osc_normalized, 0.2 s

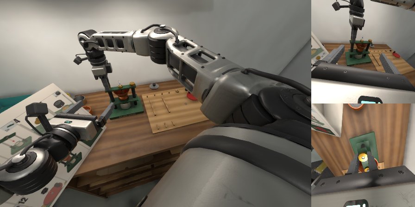R 596 -195 187, 0 0 -100, 87 -50 0, 24. L 431 -88 241, 63 -76 -17, -77 -64 0, 106. Base. Head -44 44. Camera 99 -57 502, 52 -50 -69, -70 -72 0

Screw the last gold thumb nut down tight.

[-0.004, 0.004, -0.001, 0.000, 0.000, -0.630, 1.00, 0.000, 0.000, 0.000, 0.000, 0.000, 0.000, -0.92, 0.000, 0.000, 0.000, 0.000, 0.000]
